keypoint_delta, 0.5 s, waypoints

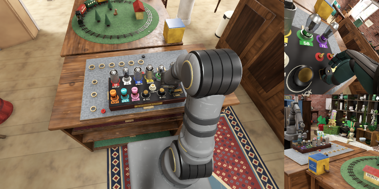R 173 634 464, 0 100 1, 68 -1 74, 32, tips 13 17 104, 18 62 105, 3 61 105. Base. Head -9 56. Camera 725, 0 83 56, 100 0 0

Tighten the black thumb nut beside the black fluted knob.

R498502497532500490465500508t500500500i500500500m500500500 B500500500
